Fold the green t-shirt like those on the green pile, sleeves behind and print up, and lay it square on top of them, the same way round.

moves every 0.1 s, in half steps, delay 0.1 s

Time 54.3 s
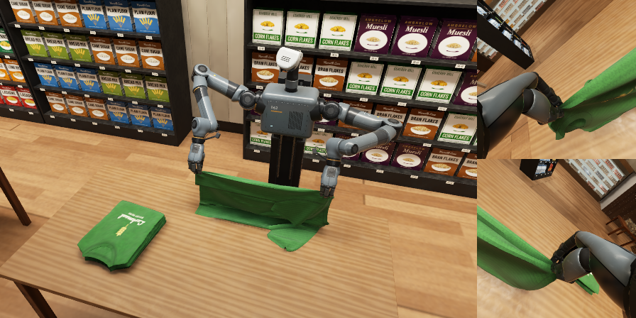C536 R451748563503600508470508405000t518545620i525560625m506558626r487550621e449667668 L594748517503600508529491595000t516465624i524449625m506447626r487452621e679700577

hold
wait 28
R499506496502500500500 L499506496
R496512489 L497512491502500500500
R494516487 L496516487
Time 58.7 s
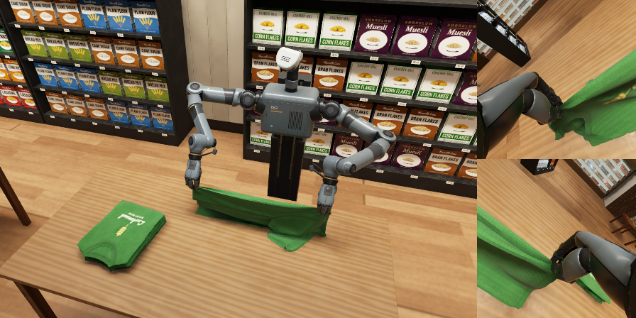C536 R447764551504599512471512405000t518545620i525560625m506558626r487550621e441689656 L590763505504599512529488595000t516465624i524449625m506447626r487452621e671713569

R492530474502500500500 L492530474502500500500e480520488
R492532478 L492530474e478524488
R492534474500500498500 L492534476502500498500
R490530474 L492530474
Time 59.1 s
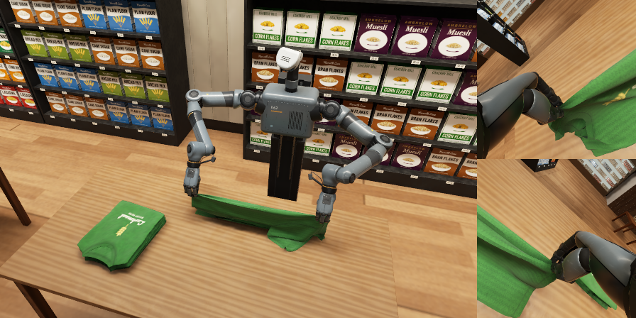C536 R446771546504599513471514405000t518545620i525560625m506558626r487550621e440696650 L588771500504599513529486595000t516465624i524449625m506447626r487452621e667718567

R492534474502500500500 L492534474
R492532474502500500500 L493532472500500500500
R490532474502500500500 L490532474502500500500
R490532474502500500500 L492532474
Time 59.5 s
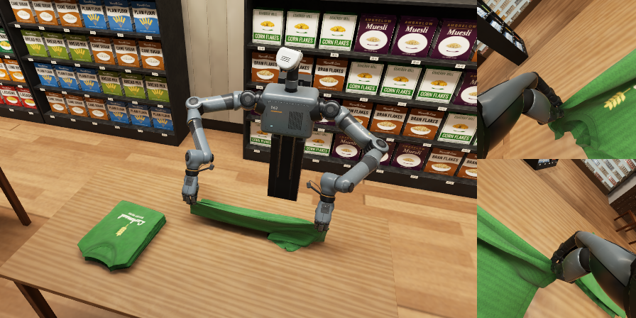C536 R444778540505599514471515406000t518545620i525560625m506558626r487550621e441704644 L586778494504599514529485594000t516465624i524449625m506447626r487452621e662721564

R492532476 L492532474502500500500
R492530476502500500500 L492532474
R490530474 L492532474500500498500
R490530474e510518469 L492530474500500498500
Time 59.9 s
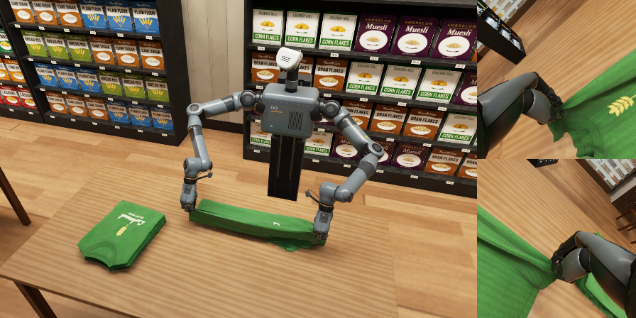C536 R442785534505599516471517406000t518545620i525560625m506558626r487550621e442710637 L585785488505599517529483594000t516465624i524449625m506447626r487452621e657725561

R492530476500500500500 L492528476
R492528476502500500500 L492528476502500500500
R494528479 L492526476
R492524476500502500500 L492526476
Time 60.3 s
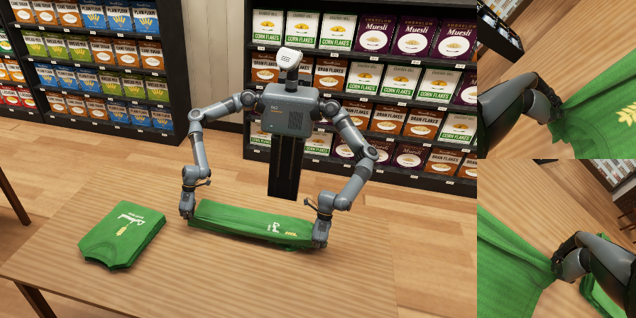C536 R440792529505598518471518406000t518545620i525560625m506558626r487550621e445714630 L583792482506598518529481594000t516465624i524449625m506447626r487452621e650727559

R492524478500500498500 L494526479500500500500
R493524481 L493522481
R493522481502500500500 L493520481500500498500
R495520481 L495520481
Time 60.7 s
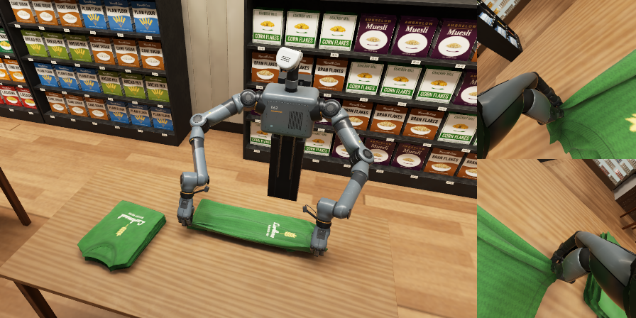C536 R439798524506598518471519406000t518545620i525560625m506558626r487550621e448718624 L581798478505598519529481594000t516465624i524449625m506447626r487452621e644729556

R495518483 L495520481500500500500
R495516483 L495518483
R495514485 L495516485500500500500
R495514485 L497514485
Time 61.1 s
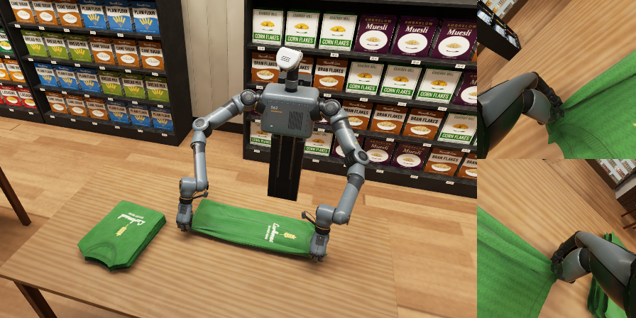C536 R438802520506598519471520406000t518545620i525560625m506558625r487550621e451721618 L580802473506598519529480594000t516465624i524449625m506447626r487452621e638730555

R496514489502500500500 L496512487
R499508494 L499508494500500500500
L500502498
hold
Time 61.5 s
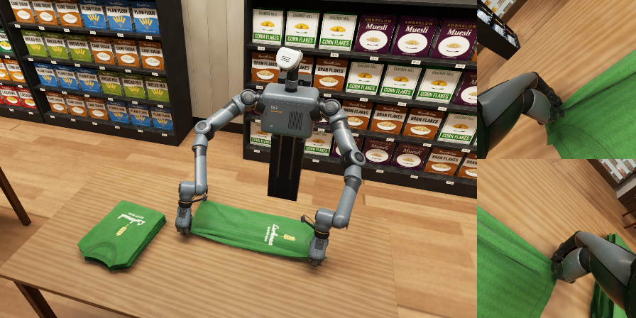C536 R437805517506598520471521407000t518545620i525560625m506558625r487550621e454723614 L579805471506598520529479593000t516465624i524449625m506447626r487452621e634730554

hold
hold
R498500500
hold
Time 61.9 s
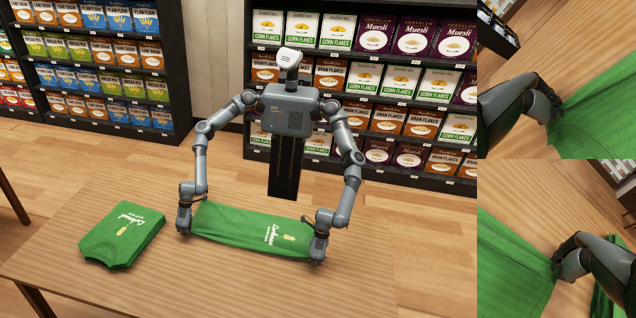C536 R437805517506598520471521406000t518545620i525560625m506558625r487550621e454723614 L579805471506598520529480593000t516465624i524449625m506447626r487452621e634730553

hold
hold
R498500498 L498500498
R497502493 L497500493
R497502491 L496502489
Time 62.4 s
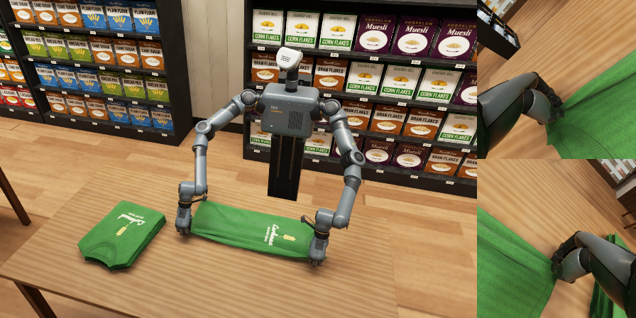C536 R436805517506598520471521406000t518545620i525560625m506558625r487550621e455723614 L579805471506598520529479593000t516465624i524449625m506447626r487452621e633730553

R497502491 L496502489
R497502493 L498502489
R499502494 L499502492
L499500496
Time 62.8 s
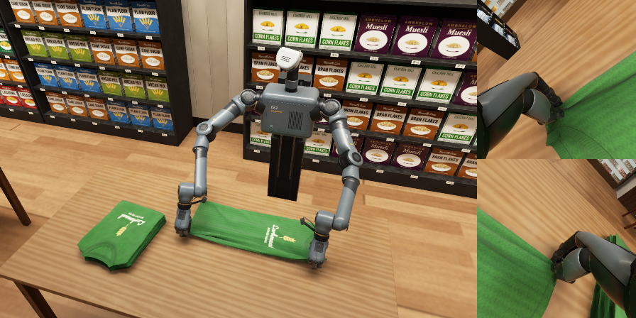C536 R436806515506598520471521407000t518545620i525560625m506558625r487550621e456723612 L579806468506598520529479593000t516465624i524449625m506447626r487452621e630729552

hold
hold
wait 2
R498500498t503523488i498479491m500490494r500503501 L500500498t505463482i498520490m500510494r500497501
R499500496t500501499i500497498m500504499r499513502 L499500496t502487494i500496500m500493499r499488502
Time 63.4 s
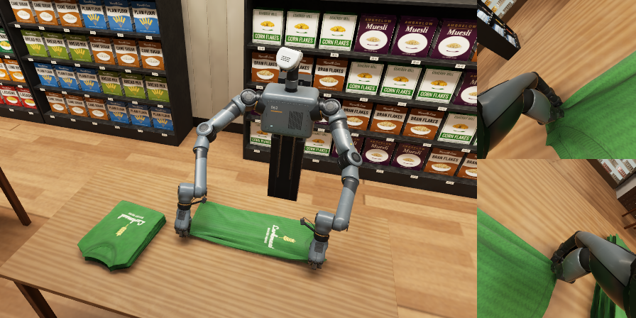C536 R436806514506598520471521406000t518545620i525560625m506558625r487550621e457723611 L578806468506598520529479593000t516465624i524449625m506447626r487452621e629729552

R499498494t499473504i502518500m500520500r497531501 L497498493t501516500i502475501m500477501r497471502
R497498493t498463504i502521500m500525500r497532500 L499500494t500529500i503468500m500474500r497469500
R497498493t499463502i502525499m500521499r498521498 L497500493t500534500i503474498m500479499r498479499
R497500493t499482500i501513499m500511499r499509498 L497498493t500518499i501485498m500486498r499491498
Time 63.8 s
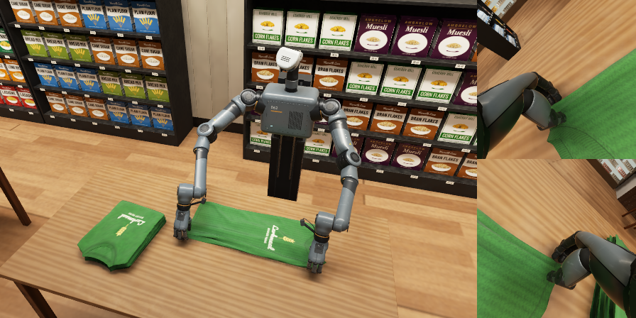C536 R435805513506598520471521406042t517519624i526577625m506578625r484581623e458724610 L578806466506598520529479593041t517482624i526424626m506425626r485423623e628729552

R497498491498500500500r500502499 L497496493t500505499i501495499m500493499r499494499e493490495
R499496492496500501500i500501500 L497496491496500501500
R499496492496500501500t500501500 L497498491
R497498493496500501500 L497498493496500501500
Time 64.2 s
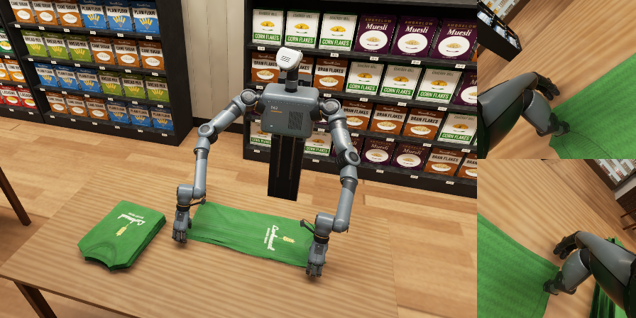C536 R435805511506598518471519406061t516508624i527585624m506585625r484585621e459724608 L577805465506598518529481594061t517492623i527415624m506415624r484416621e626727551

R497498491496500501500 L497496493496500501500
R497498493496500501500 L499498492496498501500
R497496491496500501500 L497498491496498501500
R497496493495500503500 L497496493496500501500
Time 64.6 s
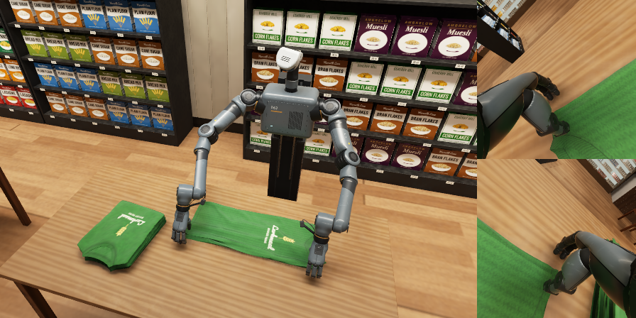C536 R434805509505599515471516406060t517508624i527585624m506585625r484585621e459724608 L577805463505599515529484594061t517492623i527415624m506415624r484415621e626727551

R497496491493500503500 L497496493496500501500
R497496493 L499494492495500503500
R497494493496500501500 L497492491493500503500
R497490491496500501500 L497492491
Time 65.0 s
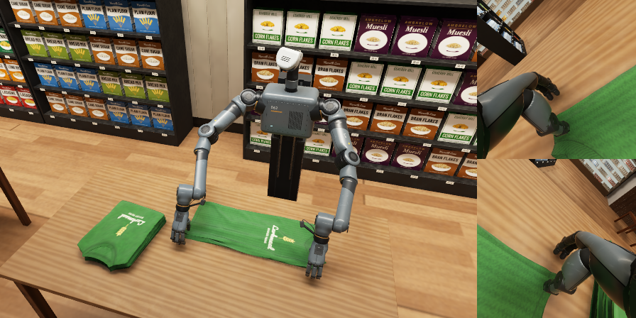C536 R434804507504599512471512405060t517508624i527585624m506585625r484585621e459724608 L576803461503599512529488595061t517492623i527415624m506415624r484415621e625727551

R497486493496500501500 L497488493496500501500
R499482494496500501500 L497482495496500501500
R498476498496500501500 L500476498496500501500
R500470500496500501500 L500470500496500501500
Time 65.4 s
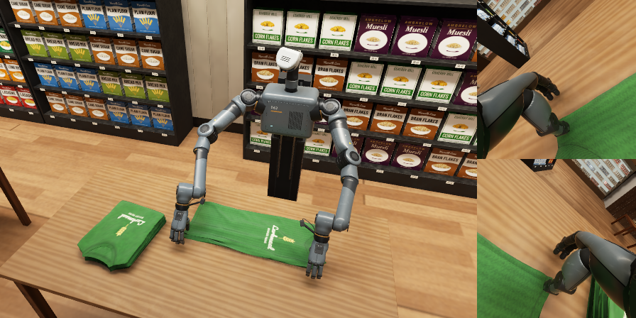C536 R433800506503600508471509405060t517508624i527585624m506585625r484585621e458723609 L576801459503600508529491595061t517492623i527415624m506415624r484415621e627726550

R501464504496500501500e478480520 L502464502496500501500
R503458507496500501500 L501458506496500501500
R502450511496500501500 L504450511496500501500
R505446515496500501500 L505446515496500501500
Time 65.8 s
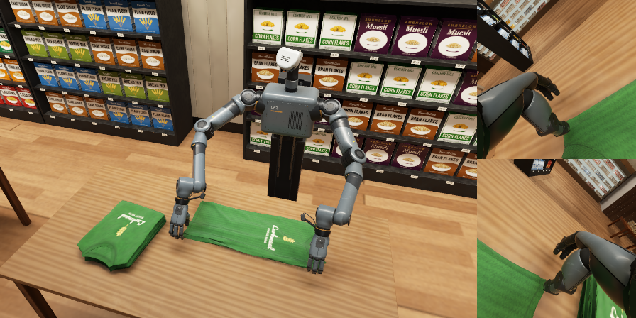C536 R433792506501600505471505405060t517508624i527585624m506585625r484585621e454720613 L576792460502600505529495596061t517492623i527415624m506415624r484415621e633724551

R507444519496500501500 L509444520
R508444522496500499500 L508444522498502502500
R508442524496500499500 L508442526496502501500
R508448526496500501500 L508446526496500501500
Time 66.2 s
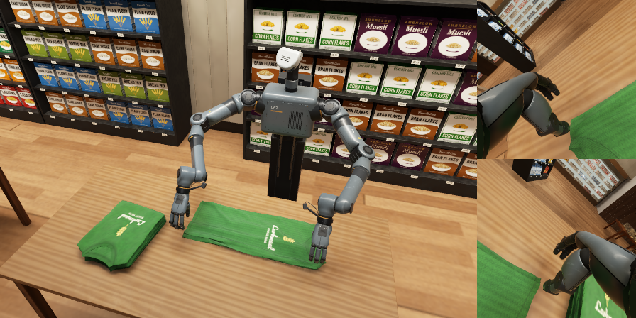C536 R435779511501600501470501405060t517508624i527585624m506585625r484585621e448715621 L577780464501600501530499596061t517492623i527415624m506415624r484415621e642720552

R505468517 L505468517
R503490507 L503490507
hold
hold
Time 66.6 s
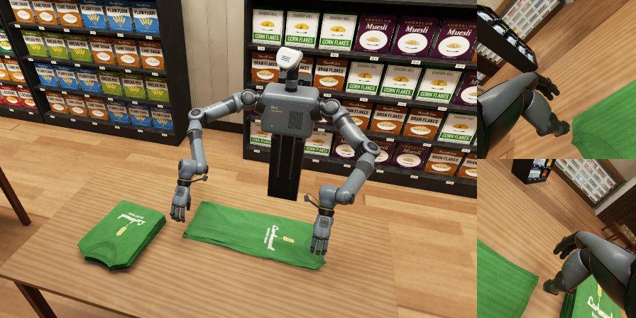C536 R436774514500600499470499405060t517508624i527585624m506585625r484585621e445711627 L578773467500600500529500596061t517492623i527415624m506415624r484415621e648718553

hold
hold
hold
L500498502
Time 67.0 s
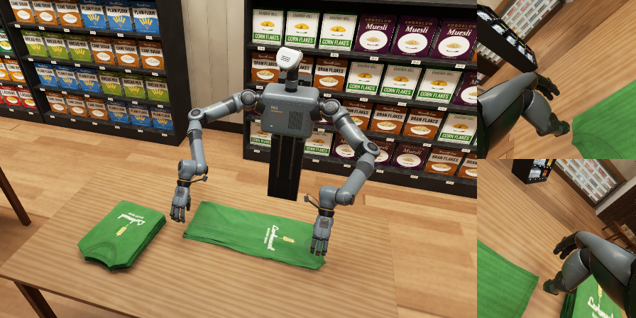C536 R435774514500600500470500404060t517508624i527585624m506585625r484585621e445711626 L578774467500600500529500596061t517492623i527415624m506415624r484415621e648718553

R500500500
hold
hold
hold
B500500502
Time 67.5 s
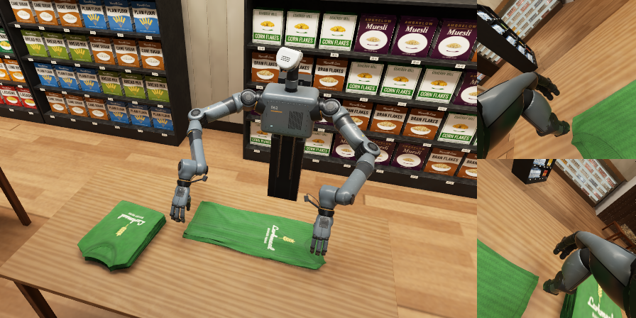C536 R435774514500600500470500404060t517508624i527585624m506585625r484585621e445711627 L578773467500600500529500596061t517492623i527415624m506415624r484415621e648718553

B500500507
B500500514
B500500521
L504500499 B500500527
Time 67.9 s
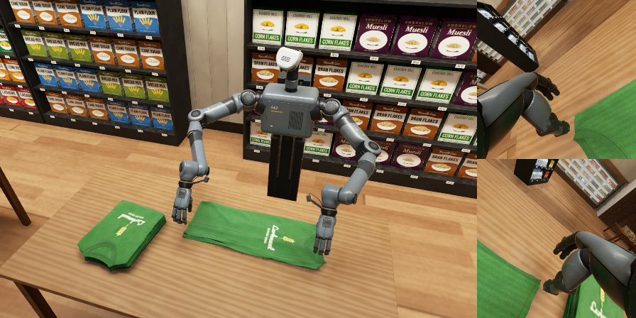C536 R439774510500600500473500404060t517508624i527585624m506585625r484585621e446711624 L583773467500600500527500596061t517492623i527415624m506415624r484415621e650718555

R504498499 B500500533
B500500540
B500500546
B500500551
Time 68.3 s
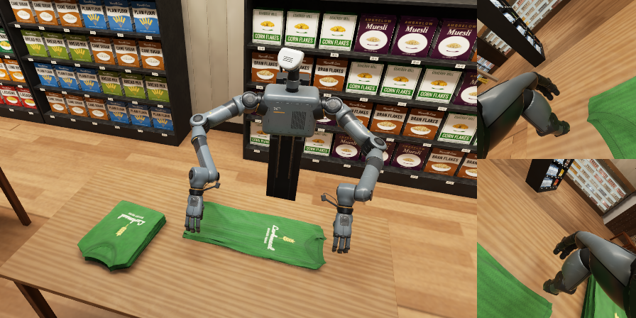C536 R455774496500600500483500401060t517508624i527585624m506585625r484585621e449711612 L603773469500600500516500599061t517492623i527415624m506415624r484415621e659717563

R502500498 B500500555
L502500502 B500500560
L502500502 B500500566
R502498500 B500500570
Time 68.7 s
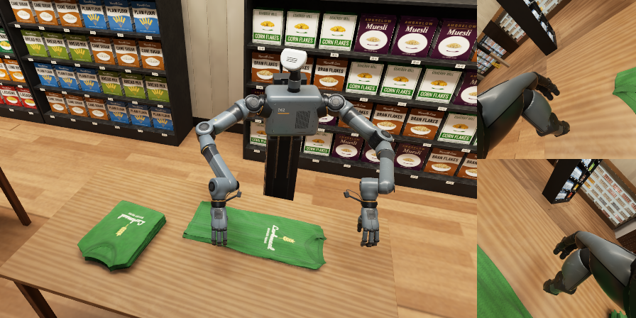C536 R484774478500600500501500400060t517508624i527585624m506585625r484585621e458712592 L634774478500600500499500600061t517492623i527415624m506415624r484415621e673717579

B500500573
L502498500 B500500576
B500500579
L502498502 B500500582
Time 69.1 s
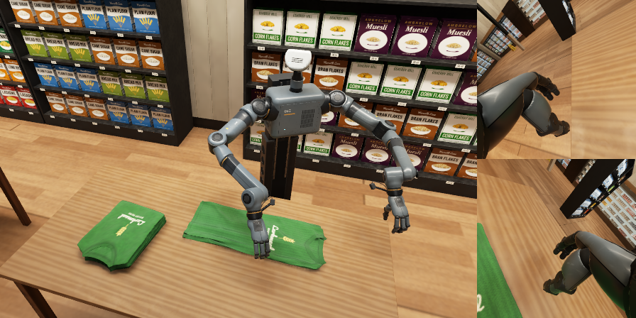C536 R526774463500600500523500403060t517508624i527585624m506585625r484585621e474712568 L672774496500600500477500597061t517492623i527415624m506415624r484415621e687717603

B499500584
B499500585
B500500585
B500500584
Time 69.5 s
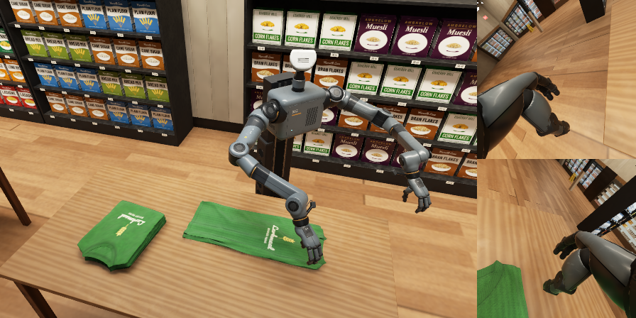C536 R575774458500600500547500412060t517508624i527585624m506585625r484585621e498712546 L709773527500600500453500588061t517492623i527415624m506415624r484415621e695717633

R500500500 B500500584
B500500582
B500500581
B500500578
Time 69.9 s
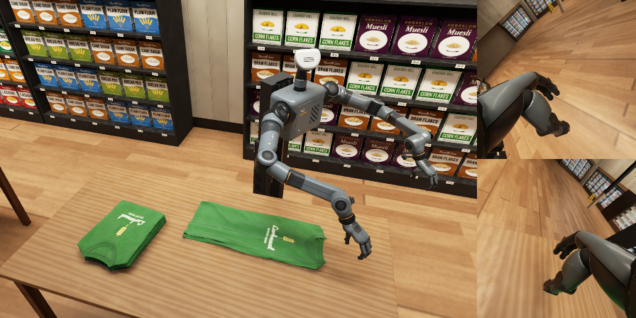C536 R624774465500600500568500426060t517508624i527585624m506585625r484585621e527712531 L736774565500600500432500573061t517492623i527415624m506415624r484415621e696717665

B500500576
B500500572
R498500500 L498500498 B500500568
B500500564
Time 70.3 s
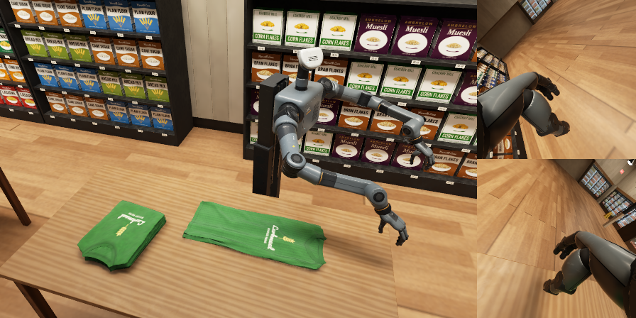C536 R665774482500600500583500444060t517508624i527585624m506585625r484585621e556712524 L751774605500600500417500556061t517492623i527415624m506415624r484415621e690717694

B500500559
R498500500 B500500554
B500500548
R496500497 B500500543
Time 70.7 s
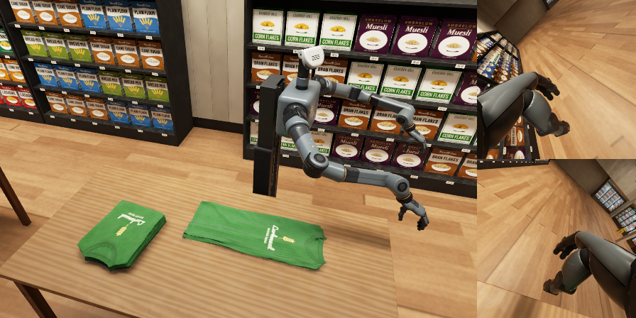C536 R694774501500600500591500459060t517508624i527585624m506585625r484585621e580712523 L757774637500600500409500541061t517492623i527415624m506415624r484415621e680717714

L498498498 B500500537
B500500530
B500500524
B500500517
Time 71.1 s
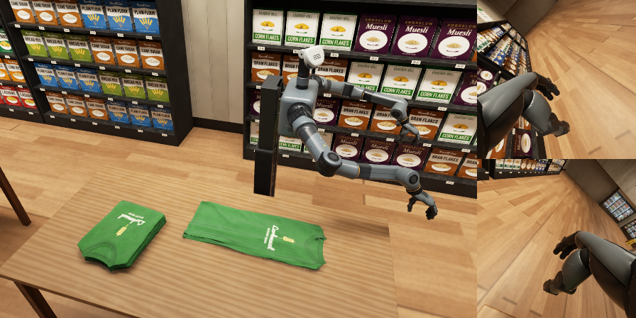C536 R709774515500600500595500469060t517508624i527585624m506585625r484585621e595711525 L757773657500600500405500531061t517492623i527415624m506415624r484415621e673717727

R496500497 L499500496 B500500510
B499500504
B495500501
B488500500
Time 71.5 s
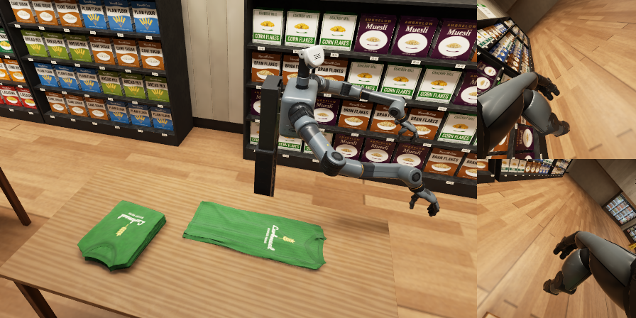C536 R712774518500600500596500472060t517508624i527585624m506585625r484585621e599711526 L757774661500600500404500528061t517492623i527415624m506415624r484415621e670717730

B479500499
B470500500
L493494503 B462500500
B454500500
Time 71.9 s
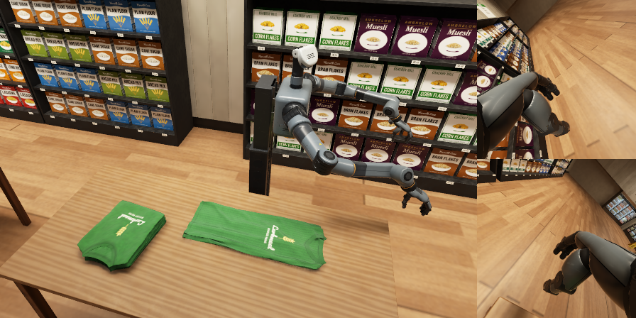C536 R702774521500600500596500472060t517508624i527585624m506585625r484585621e591711528 L747774664500600500404500528061t517492623i527415624m506415624r484415621e662717732

B448500500
B442500500
B438500500
B435500500
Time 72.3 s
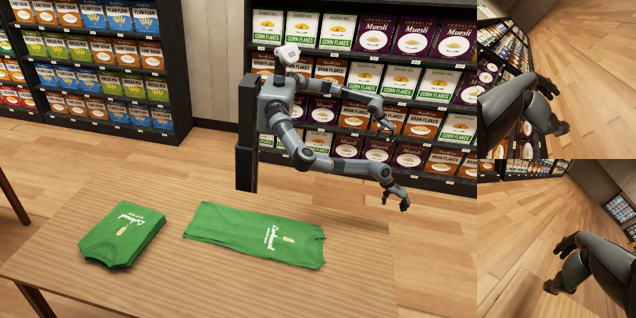C536 R679774527500600500596500472060t517508624i527585624m506585625r484585621e569711535 L724774670500600500404500528061t517492623i527415624m506415624r484415621e640717738

B433500500
B431500500
B431500500
R500498500 B433500500
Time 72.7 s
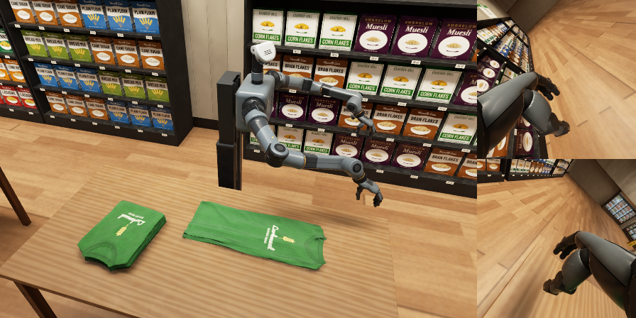C536 R650774536500600500596500472060t517508624i527585624m506585625r484585621e541711543 L695774679500600500404500528061t517492623i527415624m506415624r484415621e612717747

B435500500
B439500500
B443500500
B449500500
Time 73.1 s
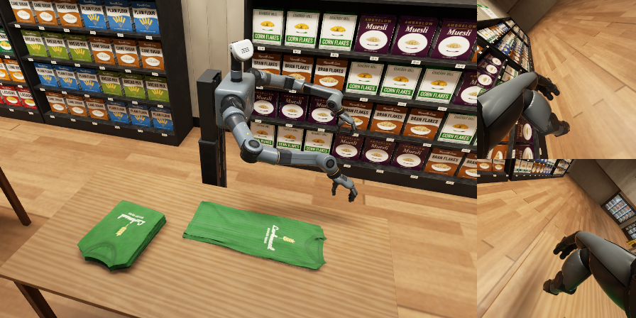C536 R623773544500600500596500472060t517508624i527585624m506585625r484585621e513711551 L668773687500600500404500528061t517492623i527415624m506415624r484415621e584717755

B456500500
B463500500
B471500500
B479500500
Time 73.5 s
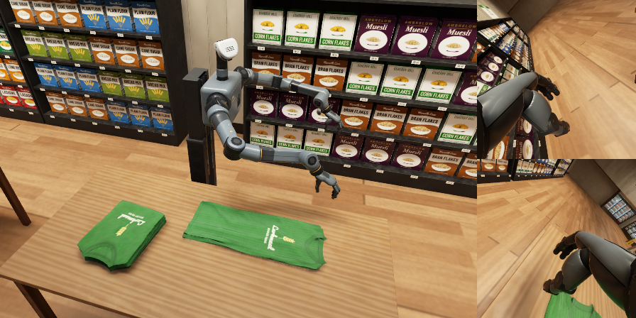C536 R605773549501600500596499472060t517508624i527585624m506585625r484585621e494711557 L650773692500600500404500528061t517492623i527415624m506415624r484415621e565717760

B488500500
hold
hold
hold
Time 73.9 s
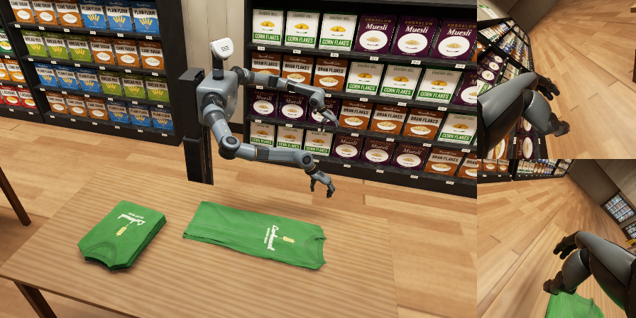C536 R601773550500600500596500472060t517508624i527585624m506585625r484585621e488711558 L645773694500600500404500528061t517492623i527415624m506415624r484415621e559717762

hold
hold
hold
B500500496
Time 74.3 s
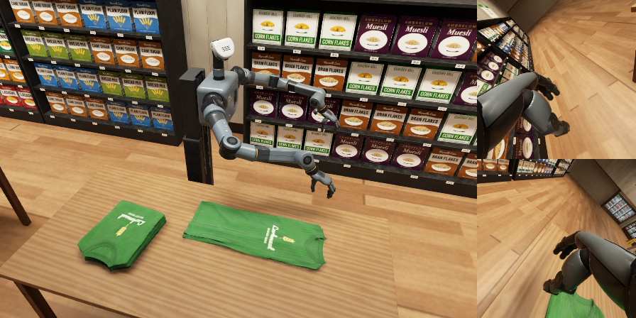C536 R601773550500600500596500472060t517508624i527585624m506585625r484585621e488711558 L646773693500600500404500528061t517492623i527415624m506415624r484415621e559717762

B500500487
B500500475
R496500497 L499498496 B500500463
R495500495 B500500453
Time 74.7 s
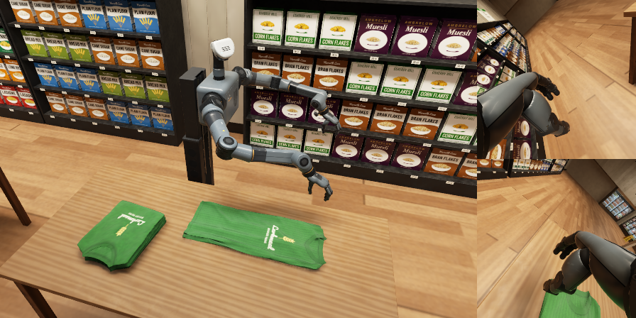C536 R595774544500600500594500467060t517508624i527585624m506585625r484585621e484711558 L646774685500600500406500533061t517492623i527415624m506415624r484415621e562717759

B500500444
R498500498 L498500498 B500500438
R498500500 B500500433
B500500428
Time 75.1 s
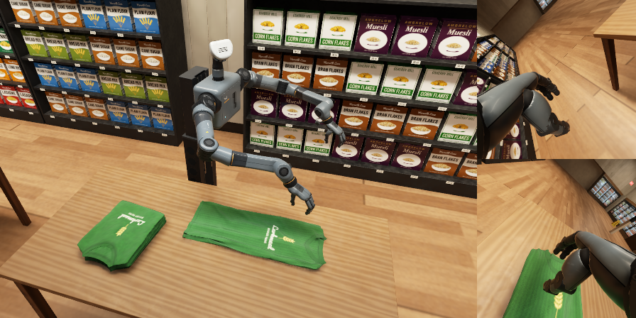C536 R567774522500600500587500451060t517508624i527585624m506585625r484585621e462711555 L643774652500600500413500549061t517492623i527415624m506415624r484415621e572717741

R498498500 L498500498 B500500423
B500500421
B500500421
R498500500 B500500424
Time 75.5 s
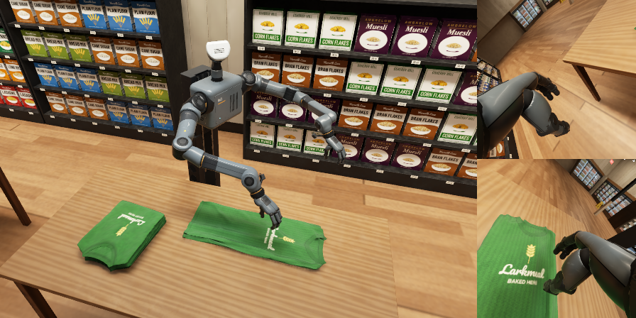C536 R527774502500600500573500432060t517508624i527585624m506585625r484585621e433711558 L630774610500600500426500568061t517492623i527415624m506415624r484415621e582718714

B500500427
B500500431
L502498502 B500500437
B500500445
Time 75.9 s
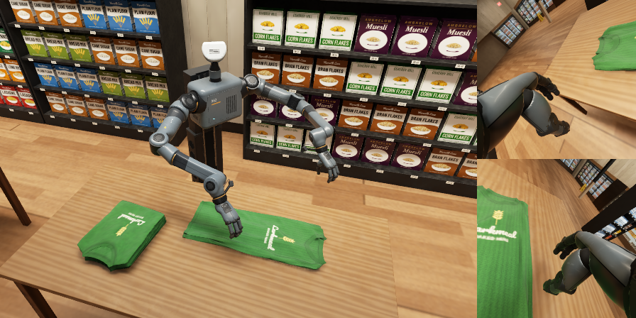C536 R485774492500600500557500418060t517508624i527585624m506585625r484585621e405711568 L610774575500600500443500582061t517492623i527415624m506415624r484415621e586718686

R502500500 L502500502 B500500454
R504498501 B500500464
R506498503 L504500503 B500500475
L504500503 B500500485
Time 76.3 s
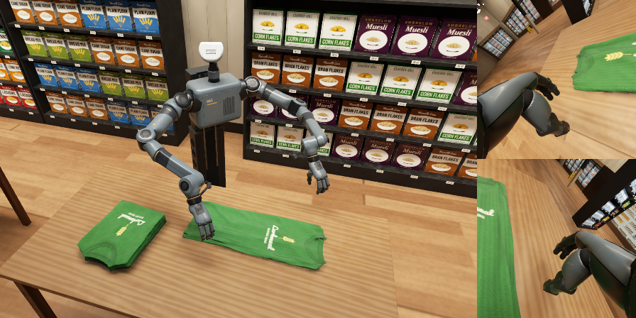C536 R459774490500600500545500411060t517508624i527585624m506585625r484585621e389711577 L594774556500600500454500589061t517492623i527415624m506415624r484415621e584717668

R504500501 L503500505 B502500495
B512500500
B525500501
B534500501
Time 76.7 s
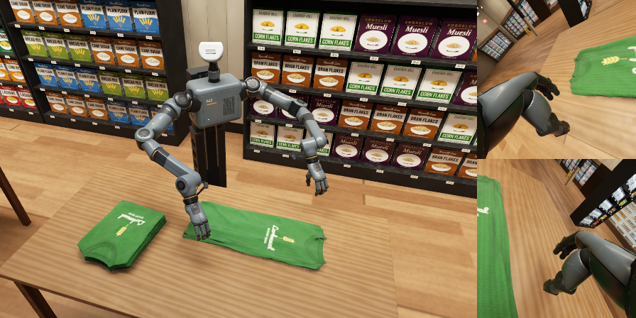C536 R458773488501600499544499410060t517508624i527585624m506585625r484585621e387711577 L593772552501600499456501590061t517492623i527415624m506415624r484415621e585717663

B533500500
B523500500
hold
hold
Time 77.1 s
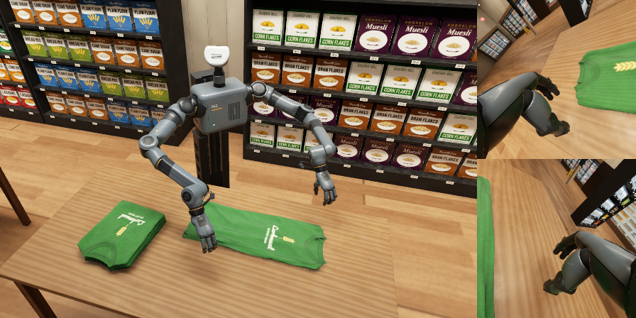C536 R465775474500600501544501410060t517508624i527585624m506585625r484585621e393711566 L600775538500600501456499590061t517492623i527415624m506415624r484415621e591717652

hold
hold
hold
R508510487
